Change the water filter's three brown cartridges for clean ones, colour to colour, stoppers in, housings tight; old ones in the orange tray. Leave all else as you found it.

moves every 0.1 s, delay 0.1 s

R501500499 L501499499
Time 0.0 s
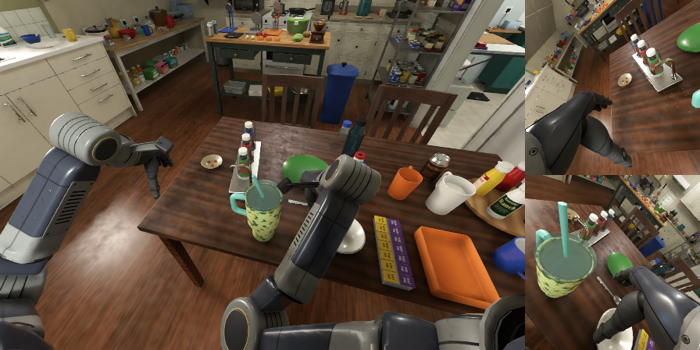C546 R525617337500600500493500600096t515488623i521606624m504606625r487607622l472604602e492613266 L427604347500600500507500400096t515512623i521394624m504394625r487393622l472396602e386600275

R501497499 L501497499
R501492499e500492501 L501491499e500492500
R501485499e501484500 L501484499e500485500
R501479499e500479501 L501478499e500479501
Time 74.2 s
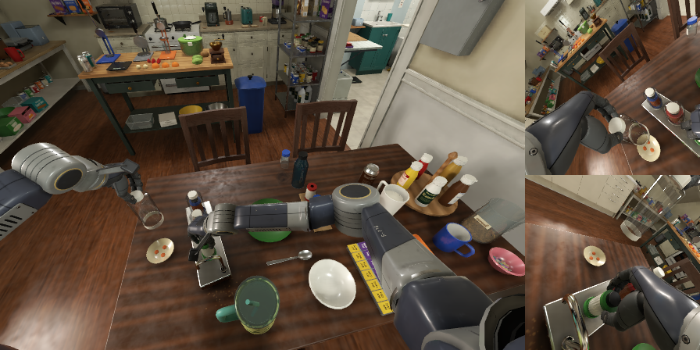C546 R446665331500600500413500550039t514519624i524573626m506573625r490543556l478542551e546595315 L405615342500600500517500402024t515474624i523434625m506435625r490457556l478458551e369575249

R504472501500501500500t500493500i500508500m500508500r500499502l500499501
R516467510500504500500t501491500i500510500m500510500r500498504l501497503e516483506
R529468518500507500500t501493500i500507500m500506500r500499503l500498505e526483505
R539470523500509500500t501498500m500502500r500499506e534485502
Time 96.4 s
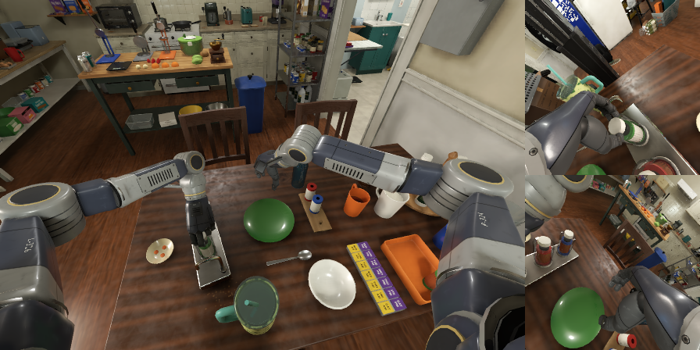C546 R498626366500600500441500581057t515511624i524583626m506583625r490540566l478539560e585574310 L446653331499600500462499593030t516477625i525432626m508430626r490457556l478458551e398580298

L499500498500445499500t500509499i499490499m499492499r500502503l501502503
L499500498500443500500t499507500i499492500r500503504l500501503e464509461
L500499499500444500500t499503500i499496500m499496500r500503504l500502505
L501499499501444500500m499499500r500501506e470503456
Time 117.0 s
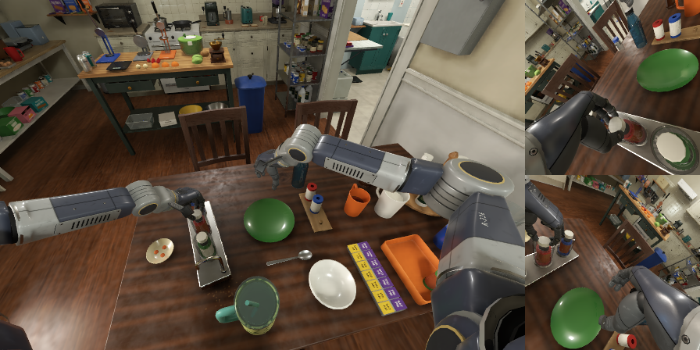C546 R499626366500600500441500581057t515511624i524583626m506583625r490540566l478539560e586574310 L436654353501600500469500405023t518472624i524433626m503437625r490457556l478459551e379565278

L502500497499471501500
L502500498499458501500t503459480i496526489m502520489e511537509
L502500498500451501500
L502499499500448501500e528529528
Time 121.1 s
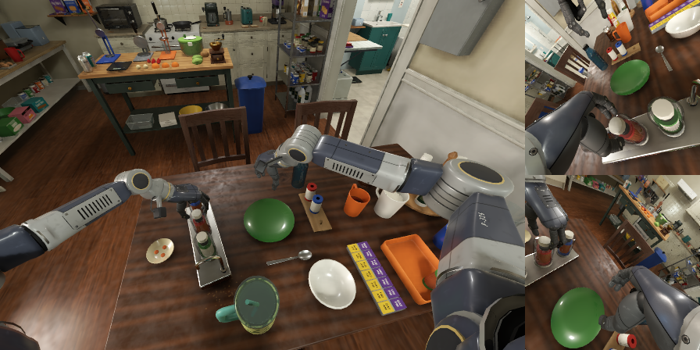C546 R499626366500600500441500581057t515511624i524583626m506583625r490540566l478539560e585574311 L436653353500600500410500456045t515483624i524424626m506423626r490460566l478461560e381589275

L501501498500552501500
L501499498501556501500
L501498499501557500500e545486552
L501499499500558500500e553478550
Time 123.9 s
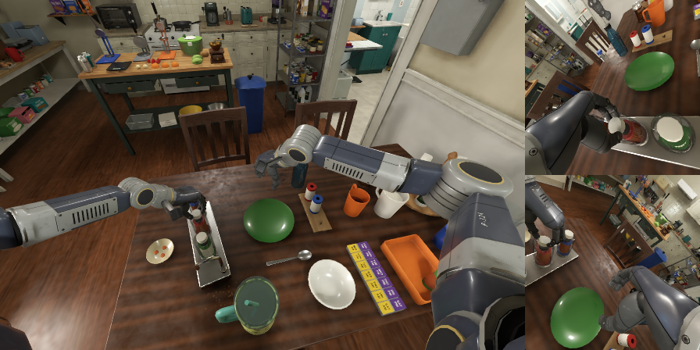C546 R499627366500600500441500581057t515511624i524583626m506583625r490540566l478539560e585574310 L436654353500600500446500416023t515473624i526435625m507434626r490459557l479459552e379564279

L500499498500483500500e507484509
L501500498500481500500
L501500498499473500500m498523489r499498499
L500500498500466500500e499539497
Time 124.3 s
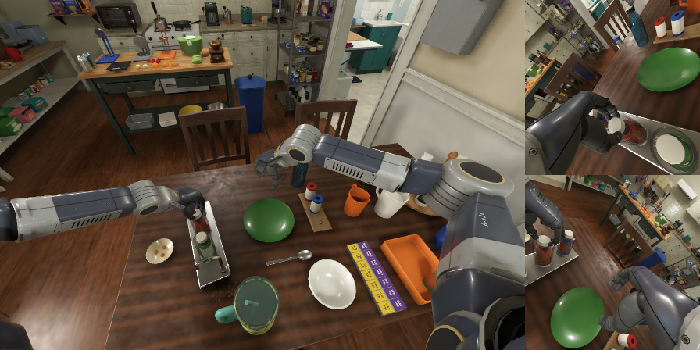C546 R499626366500600500441500581057t515511624i524583626m506583625r490540566l478539560e585574310 L436654353500600499475499403023t514473624i526435625m505434626r490458556l478458551e379565279

L500499499500461500500e506535505
L500499500500453500500e516532517
L500499500500446500500m504519491
L500499500500443500500e535528532
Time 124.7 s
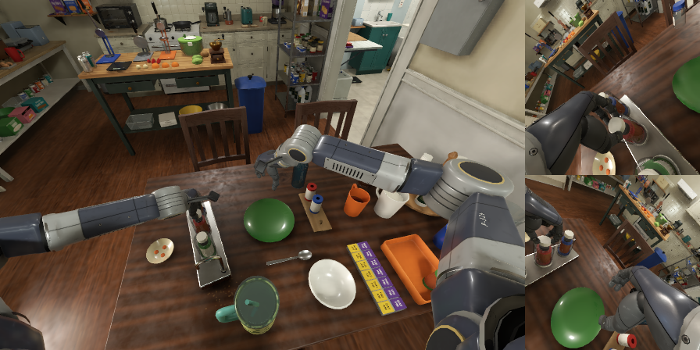C546 R499626366500600500441500581057t515511624i524583626m506583625r490540566l478539560e585574311 L436653353501600500543500410022t515473624i526435625m502437625r489457556l478458551e385580285

L500499500500442500500e541521534
L501499500500442500500
L501499500500447500500e542518525
L500499499499467500500
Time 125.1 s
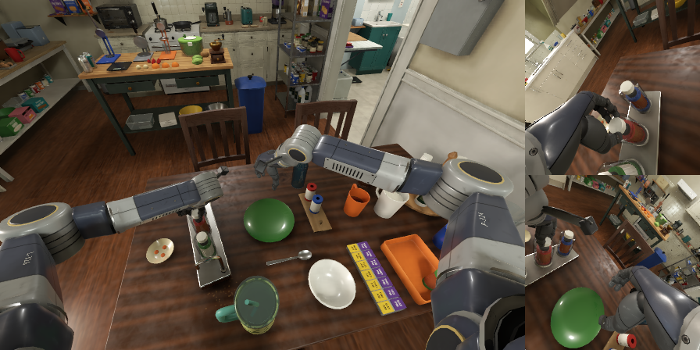C546 R498626366500600500441500581057t515511624i524583626m506583625r490540566l478539560e585574310 L436654353500600501596500472023t514473624i526435625m505436626r489457556l478458551e402589298

L500499499499488500500t507460481m500519490
hold
hold
Lt503479493i496512496m501510496
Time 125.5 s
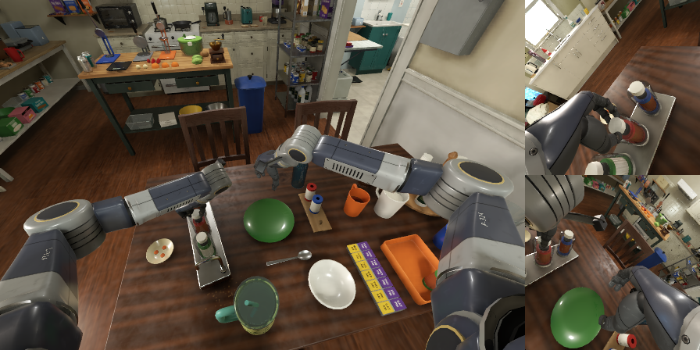C546 R499626366500600500441500581057t515511624i524583626m506583625r490540566l478539560e585574310 L436654353500600500598500482022t514473624i526435625m504436625r489457556l478458551e404590299

L500499499500501500500t499500500i501500500m501500500
L500499499500502500500t500501500i501499500m501498500
L500499499500506499500t500502500i501497500m500497500
L500499500500525499500t500502500i500496500m500496500
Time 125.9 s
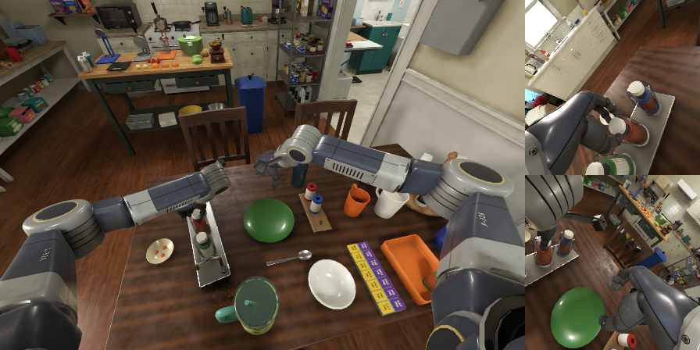C546 R499626366500600500441500581057t515511624i524583626m506583625r490540566l478539560e585574310 L436654353500600500598500478028t514476624i527433626m504434626r489457556l478458551e403590298

L500499500501546500500t500506500i499493500m500492500r500501502l500501501e467484482
L499499498501555500500t501509500i498491500m501490500r501504503l501503503
L500500497500557500500t501506500i498494500m502493500r500501505l501502505e461479470
L501500498500557500500t501502500i498497500r500501503e465473470
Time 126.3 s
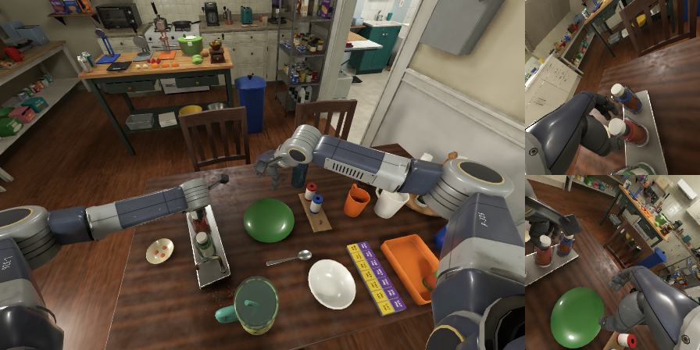C546 R499626366500600500441500581057t515511624i524583626m506583625r490540566l478539560e585574310 L436653353500600500554500416045t515484624i525424626m505424626r490460559l479461554e388582288

L500499499500555500500r500499505
L500499499500547499500l500499503
L501499499500539499500r500499503e491468492
L501499499500535499500r500500502l500500502
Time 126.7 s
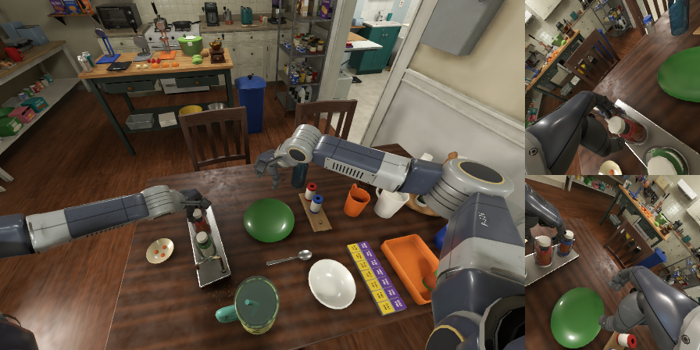C546 R499626366500600500441500581057t515511624i524583626m506583625r490540566l478539560e585574311 L437653353499600499484499401045t515483624i524424626m506423626r490459564l478460558e379568279

L500498500500529499500l500500501
L500497501501522499500l500500501e507475508
L500498501501518500500r500501501l501500501e500499500
L500499500500517500500e493523492
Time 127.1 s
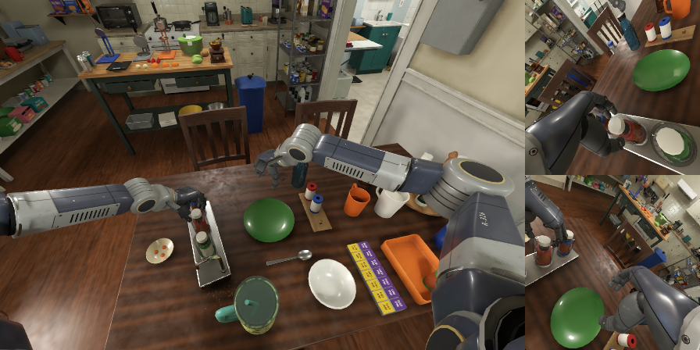C546 R499626366500600500441500581057t515511624i524583626m506583625r490540566l478539560e585574310 L436653353500600500450500414045t515483624i524424626m506423626r490459565l478460559e380558281

L501500499500517500500e490537486
L501500498500518500500e493542486
L501500499500521500500l500501500e498545488
L501499500500529500500e506552493
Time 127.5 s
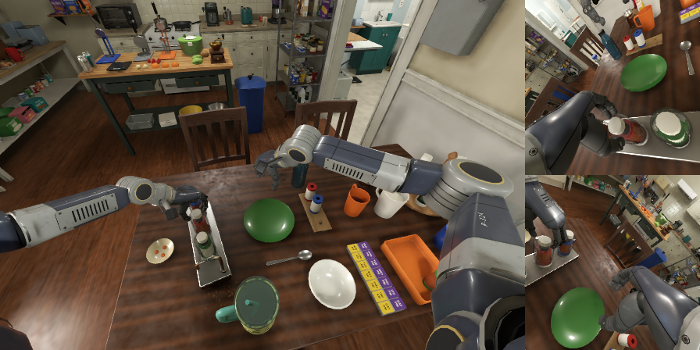C546 R499626366500600500441500581057t515511624i524583626m506583625r490540566l478539560e585574310 L437653353500600500428500431045t515483624i524424626m506423626r490460566l479461559e377576275

L501499499500536500500e516552502
L500500498500542500500
L500500498500549501500
L501500499501555501500
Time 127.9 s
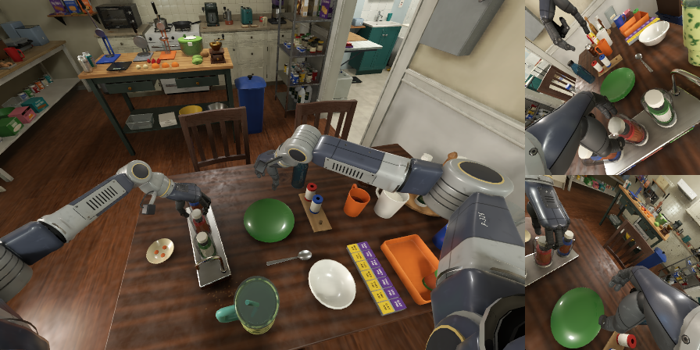C546 R499626366500600500441500581057t515511624i524583626m506583625r490540566l478539560e585574310 L436654353500600500401500487045t515483624i524424626m506423626r490460566l479461559e386590282

L501499499500557500500
L501499499500558500500e551482551
L501498499500558501500
L500496499501548501500
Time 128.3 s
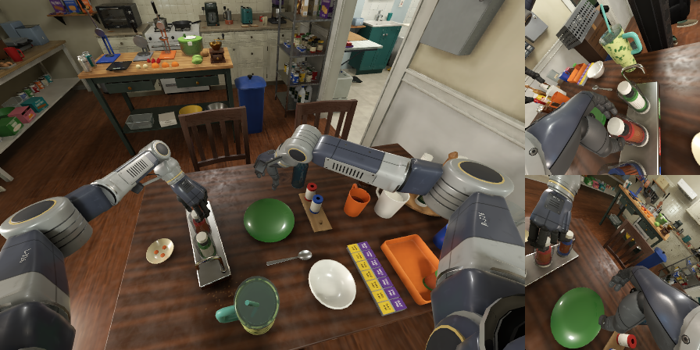C546 R499626366500600500441500581057t515511624i524583626m506583625r490540566l478539560e585574310 L436654353501600500426501568045t515483624i524424626m506423626r490460566l479461559e406584301

L500497499500526501500
hold
L499499498
hold
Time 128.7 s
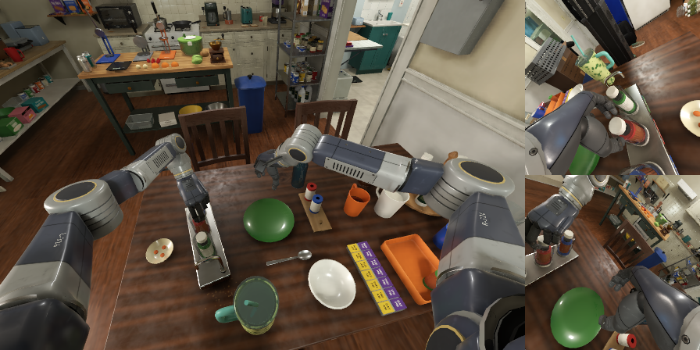C546 R499626366500600500441500581057t515511624i524583626m506583625r490540566l478539560e585574310 L436653353500600499444501583045t515483624i524424626m506423626r490460566l479461559e413583306

hold
hold
hold
hold
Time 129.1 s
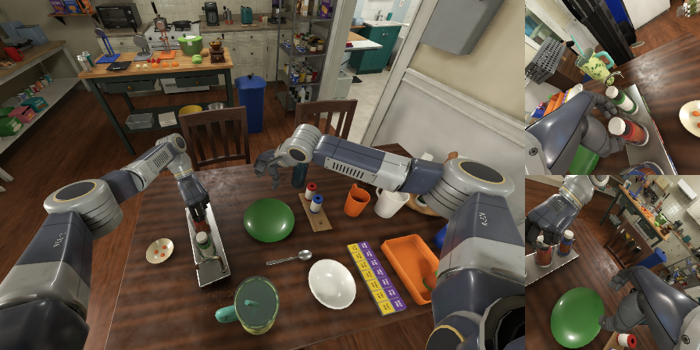C546 R499626366500600500441500581057t515511624i524583626m506583625r490540566l478539560e585574310 L436653353500600500444500583045t515483624i524424626m506423626r490460566l479461559e413583305

L500500497
hold
hold
L501499498
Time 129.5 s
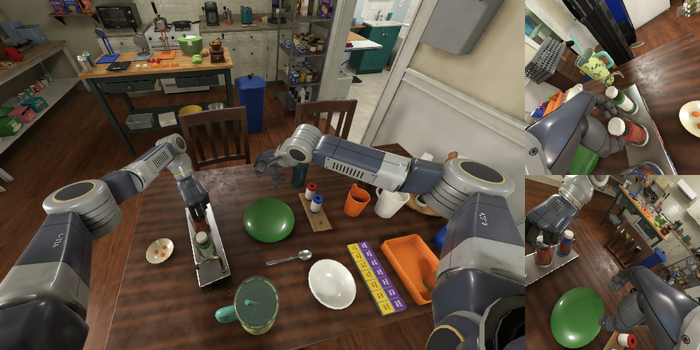C546 R499626366500600500441500581057t515511624i524583626m506583625r490540566l478539560e585574310 L436653353500600500443500582045t515483624i524424626m506423626r490460566l479461559e413583305

Lt500497500i500503500m500503500
Lt500489500i500512500m500512500
L500499498501499500500t500488500i500513500m500513500
L500499498501498500500t500489500i500512500m500512500
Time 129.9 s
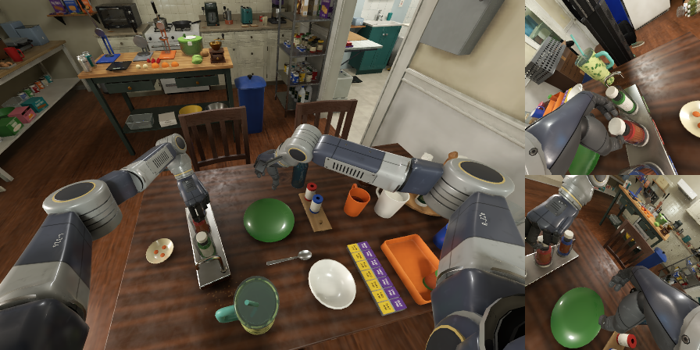C546 R499626366500600500441500581057t515511624i524583626m506583625r490540566l478539560e585574310 L436653353500600500443500582028t515476625i524433626m506433626r490460566l479461559e412583305

L500500498500497500500t500500499i499502499m500502499
L500500498500480500500t501486496i498508497m500507496r500500499e484500492
L500500499500457500500t504469489i497515495m499514493r500500497l500499498
L499500499500446500500t506456480i497522492m499521490l501500497
